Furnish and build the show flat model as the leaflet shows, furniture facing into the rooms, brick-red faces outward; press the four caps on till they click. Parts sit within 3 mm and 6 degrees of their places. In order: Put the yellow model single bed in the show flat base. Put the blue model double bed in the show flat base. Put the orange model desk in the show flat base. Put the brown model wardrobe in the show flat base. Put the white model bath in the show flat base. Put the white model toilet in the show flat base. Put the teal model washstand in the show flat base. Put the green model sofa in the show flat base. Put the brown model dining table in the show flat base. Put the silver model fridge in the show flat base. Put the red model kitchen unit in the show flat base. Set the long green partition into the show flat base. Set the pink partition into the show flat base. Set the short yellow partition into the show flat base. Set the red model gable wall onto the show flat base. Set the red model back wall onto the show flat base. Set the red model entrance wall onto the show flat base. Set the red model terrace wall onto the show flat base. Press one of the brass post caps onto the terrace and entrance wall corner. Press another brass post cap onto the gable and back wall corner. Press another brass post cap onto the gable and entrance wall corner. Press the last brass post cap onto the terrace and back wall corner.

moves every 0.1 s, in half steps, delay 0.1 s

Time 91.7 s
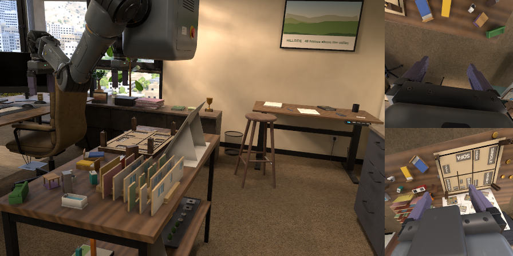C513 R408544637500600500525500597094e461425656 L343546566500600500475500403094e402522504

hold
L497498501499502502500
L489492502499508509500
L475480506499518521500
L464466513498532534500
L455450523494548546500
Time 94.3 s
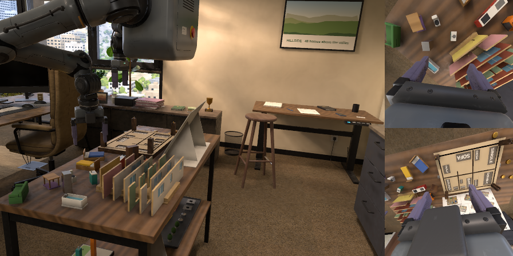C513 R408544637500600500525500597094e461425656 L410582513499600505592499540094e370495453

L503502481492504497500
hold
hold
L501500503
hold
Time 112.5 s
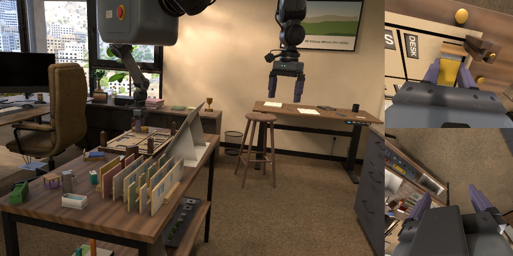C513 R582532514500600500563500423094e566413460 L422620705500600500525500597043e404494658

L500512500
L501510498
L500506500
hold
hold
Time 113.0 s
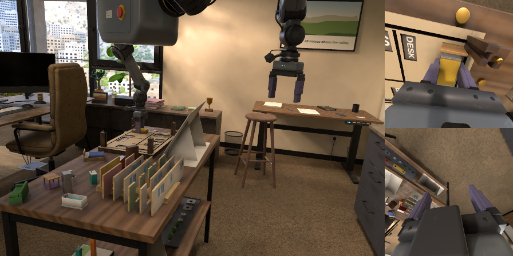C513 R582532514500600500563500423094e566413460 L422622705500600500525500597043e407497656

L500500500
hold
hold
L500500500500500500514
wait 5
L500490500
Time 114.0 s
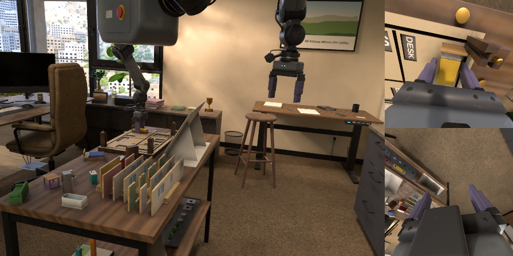C513 R582532514500600500563500423094e566413460 L422622705500600500525500597057e407497656

L500474500
L499452502
L500430500
L498428492500506500523
L491444477498516499500
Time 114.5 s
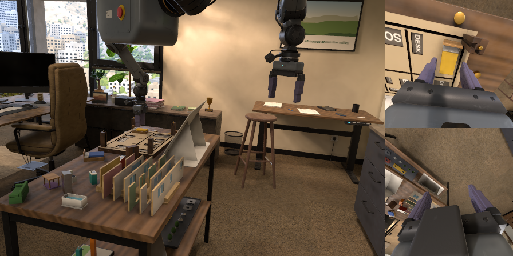C513 R582532514500600500563500423094e566413460 L422610705500600501525499597057e398488659

L484466454498530499500
L480482435498544499500
L475492423500554500500
L474494417500558500500
L472496414499558502500
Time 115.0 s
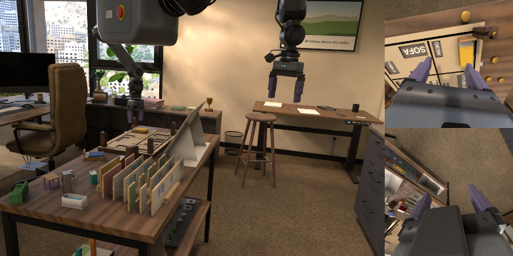C513 R582532514500600500563500423094e566413460 L417603689500600500559500580080e383476659

L472494414500560500500
L472494414498560499500
L472494416498558499500
L474494417500560500500
L472494414500560500500
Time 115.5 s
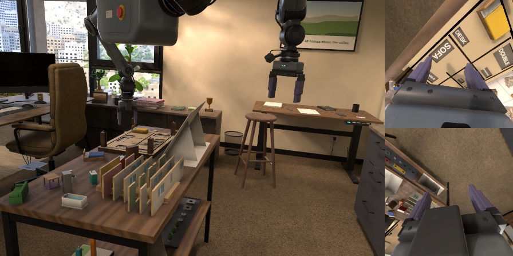C513 R582532514500600500563500423094e566413460 L410601666500600500593500536080e373467655

L473494415500558500500
L473494415500560500500
L472494416498560499500
L471494415498560499500
L471494415500560500500
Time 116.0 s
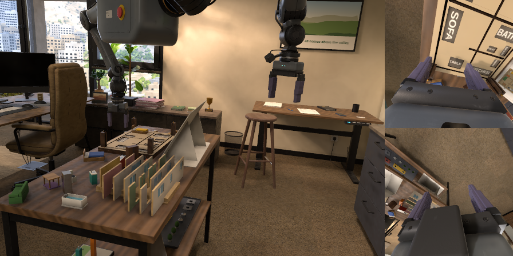C513 R582532514500600500563500423094e566413460 L402599642500600500598500479080e368462653

L473494415500560500500
L473494415500560500500
L473492415500560500500
L473494415500560500500
L473496415500558500500
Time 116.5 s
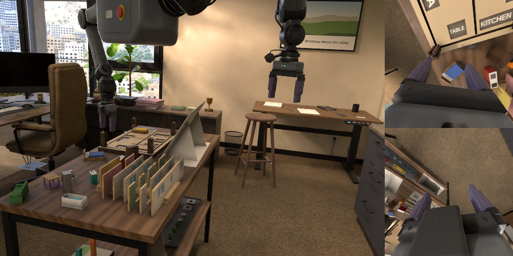C513 R582532514500600500563500423094e566413460 L395597619500600500571500429080e366462651

L473504419500556500500
L474520425500554500500e512554496
L482544439500544500500
L491566459498530499500
L492566476498516499500
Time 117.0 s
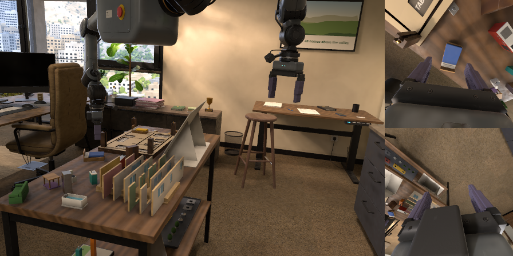C513 R582532514500600500563500423094e566413460 L389604599500600500530500405080e368475650

L495550490500508500500
L498528499
L502510501
L499502502
hold
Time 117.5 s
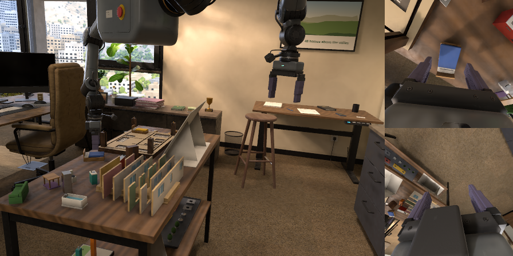C513 R582532514500600500563500423094e566413460 L388613597500600500525500403080e372486647

hold
hold
L494512498
L488528497
L489544495
L492552497
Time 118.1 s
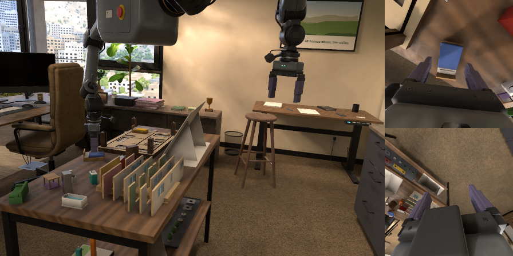C513 R582532514500600500563500423094e566413460 L386618596500600500525500403080e372488647

L497548501
L500536500
L500518500
L500506500
hold
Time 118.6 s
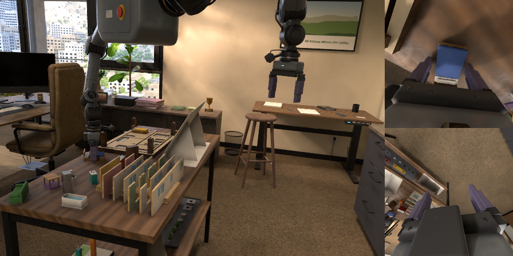C513 R582532514500600500563500423094e566413460 L386627596500600500525500403080e376496644

L500500500500500500460
L500500500500500500460
L500500500500500500460
L500500500500500500460
L500500500500500500460
L500500500500500500490
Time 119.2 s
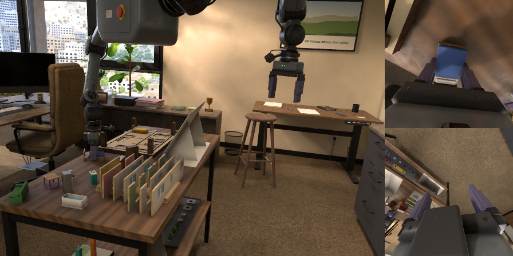C513 R582532514500600500563500423094e566413460 L386627596500600500525500403057e376496643

L500496500500500500490
L500484500500500500490
L500472500
L499464502
L500464500
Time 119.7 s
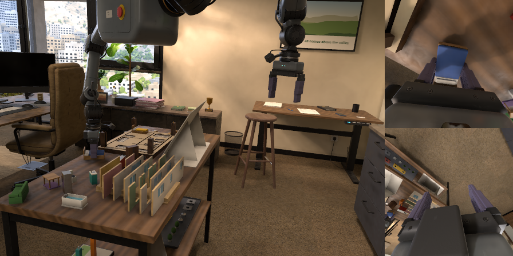C513 R582532514500600500563500423094e566413460 L386624596500600500525500403057e375494644

L500478500
hold
L500500500
hold
hold
hold
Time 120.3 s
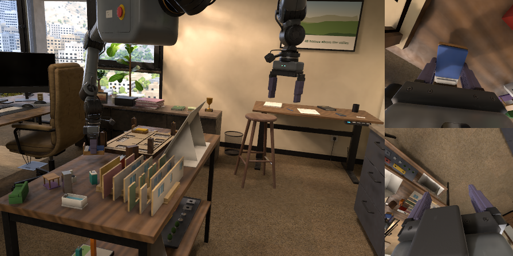C513 R582532514500600500563500423094e566413460 L386619596500600500525500403057e373490646

L500484500
L502464504500498500500
L507442511500490500500
L517430522500482500500
L531436541501470498500
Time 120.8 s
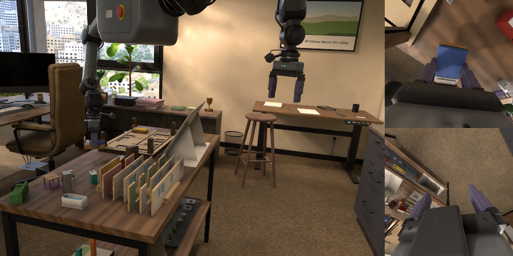C513 R582532514500600500563500423094e566413460 L387610598499600500530500405057e370484647

L542450557500456500500
L550470567500448500500
L554484572500446500500
L554492572500444500500
L554492572500442500500
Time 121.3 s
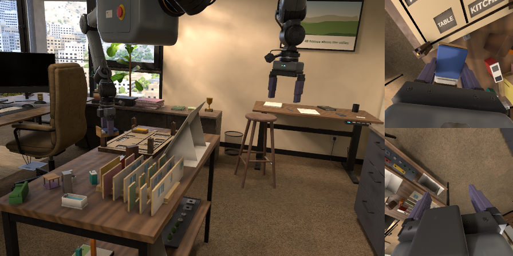C513 R582532514500600500563500423094e566413460 L399600615500600500568500427057e368469651

L555492575500442500500
L555494575500444500500
L554494572500444500500
L555492570500442500500
L555492575500442500500
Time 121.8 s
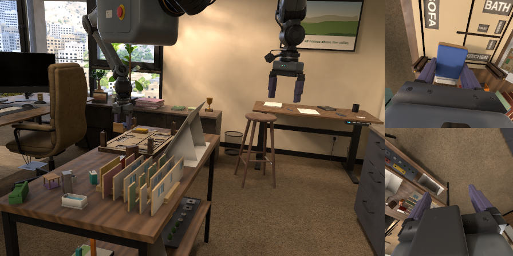C513 R582532514500600500563500423094e566413460 L414598635500600500596500473057e371467654

L555494575500444500500
L556494573500444500500e531514515
L556492573499442502500
L555492575500444500500
L552494571500444500500
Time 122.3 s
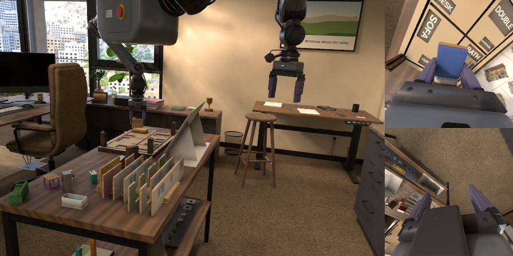C513 R583532514500600500563500423094e567413460 L429596655500600499596500527057e378470657

L554492572502444501500
L556492573502444501500
L556492573500444500500
L553492574500444500500
L553492574500444500500
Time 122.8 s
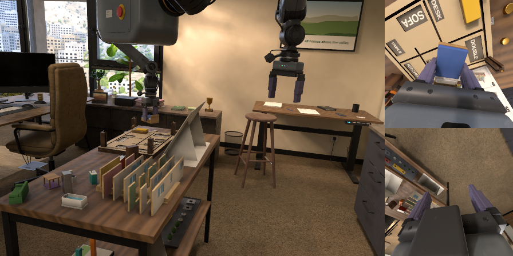C513 R582532514500600500563500423094e567413460 L444594675500600500569500573057e388477660

L554494572500444500500
L548496563502450501500
L541502552502460501500e552516507
L527524536500472500500
L517544522501484498500
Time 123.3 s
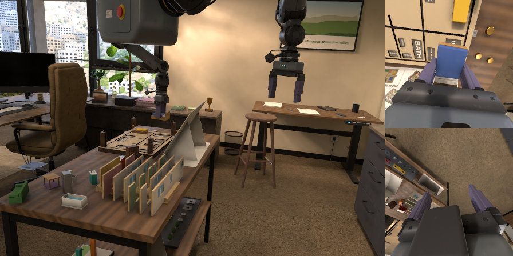C513 R582532514500600500563500423094e566413460 L457594692500600500530500596057e402483662

L506560509
L501566503502498501500
L500566500
L500562500
L498550499
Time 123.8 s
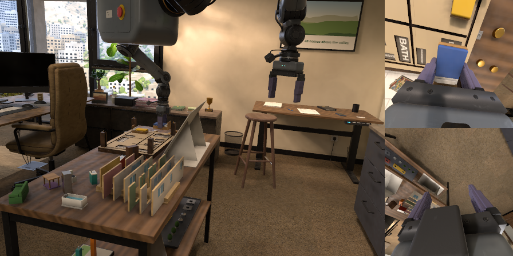C513 R582532514500600500563500423094e566413460 L458611694500600500524500597057e413493660

L500534500
L499518502
hold
hold
L500500500
hold
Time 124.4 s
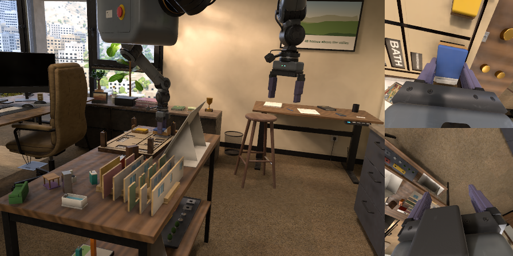C513 R582532514500600500563500423094e566413460 L458618694500600500525500597057e418498657

hold
hold
L502506501498500499500
L502512501
L501512498
L501512498
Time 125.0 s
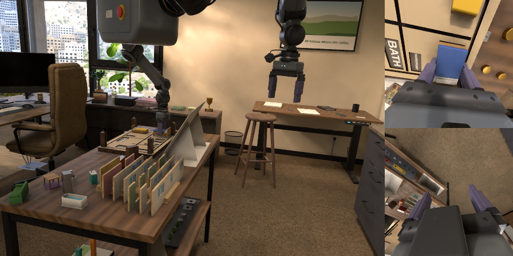C513 R582532514500600500563500423094e566413460 L458620694500600499525500597057e420499656

L499510502
L500508500
L500506500
L500504500
hold
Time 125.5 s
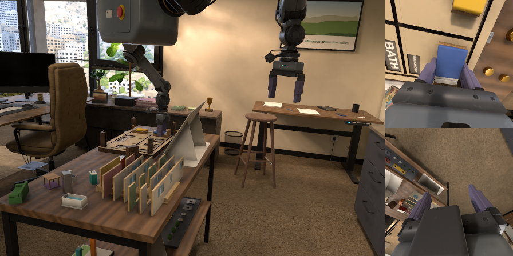C513 R582532514500600500563500423094e566413460 L458623694500600499525501597057e423501655

hold
L500500500500500500514
hold
hold
hold
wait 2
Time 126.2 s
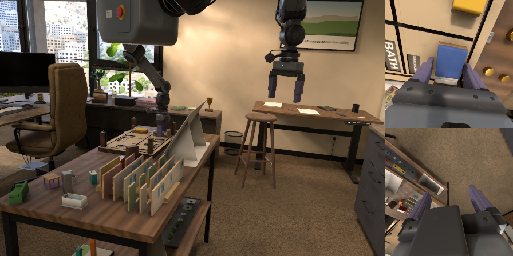C513 R582532514500600500563500423094e566413460 L458623694500600500525500597071e423501655

L500492500
L500476500
L499452502
L500430500
L499426490500502500507
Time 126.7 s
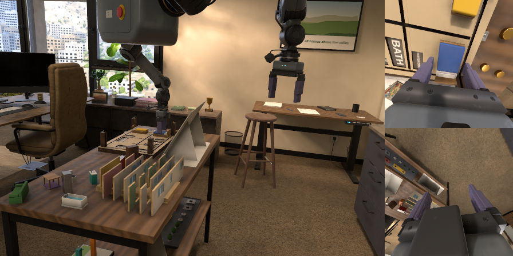C513 R582532514500600500563500423094e566413460 L458617694500600500525500597071e418497657

L497438472500508500500
L496460446500518500500e453466511
L493480418500528500500e456474506
L492492400498532499500
L490496392497534501500
